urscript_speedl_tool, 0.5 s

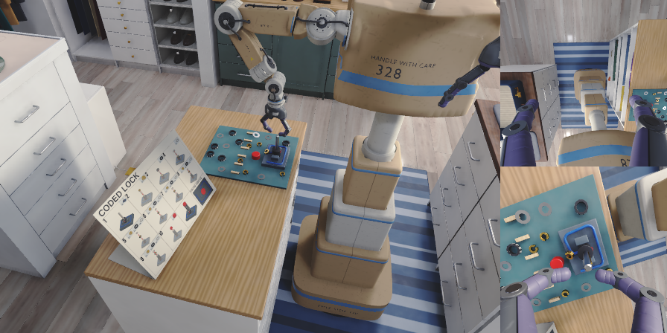R 98 920 1112, 5 100 1, 81 -3 -58, 31, tips 0 -25 131, 0 23 131. L 491 446 630, 0 100 -1, -97 0 22, 126, tips 0 75 146, 0 -74 147. Base. Camera 1062, 0 70 71, 100 1 0

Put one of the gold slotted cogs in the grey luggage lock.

speedl(in_tool([-0.009, -0.029, -0.001, -0.26, 0.11, -1.36]), a=5) # right
rq_move(192) # right
set_thumb([0.000, 0.002, -0.002]) # right
set_index([0.000, 0.000, 0.000]) # right
speedl(in_tool([0.000, 0.000, 0.000, 0.00, 0.00, 0.00]), a=5) # left
rq_move(0) # left
set_thumb([0.000, 0.000, 0.000]) # left
set_index([0.000, 0.000, 0.000]) # left
set_base([0.000, 0.000, 0.000])
